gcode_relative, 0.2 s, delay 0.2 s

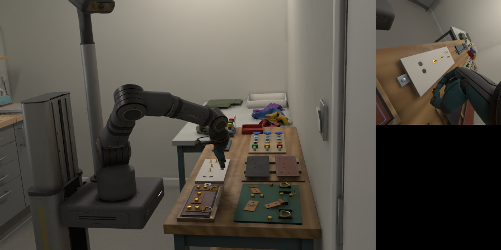R 408 146 53, 20 -8 -98, -18 98 -12, 0, tips 15 32 90, 16 45 91, 5 38 55. Base. Camera 585 -1309 546, -19 96 -22, 98 19 -6

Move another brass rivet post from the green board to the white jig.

G91 G1 X-6.3 Y4.4 Z-9.4 A0.2 B-0.1 C0.2 S0.0
